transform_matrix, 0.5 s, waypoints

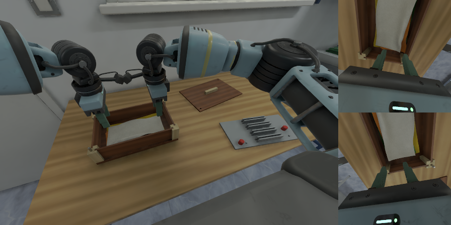R 528 -89 162, -1 0 -100, 100 0 -1, 45. L 531 98 163, 0 1 -100, -100 -1 0, 45. Base. Head -18 45. Camera 186 -25 486, 67 -22 -71, -31 -95 0
right matrix: -0.003 1.000 -0.009 0.528 1.000 0.003 0.002 -0.089 0.002 -0.009 -1.000 0.162; gripper: 0.045
left matrix: 0.006 -1.000 -0.004 0.531 -1.000 -0.006 0.009 0.098 -0.009 0.004 -1.000 0.163; gripper: 0.045
base: 0.000 0.000 0.000
head: -0.314 0.788

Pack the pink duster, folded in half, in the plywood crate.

left matrix: 0.006 -1.000 -0.005 0.531 -1.000 -0.006 0.010 0.097 -0.010 0.005 -1.000 0.163
base: -0.002 -0.036 0.001
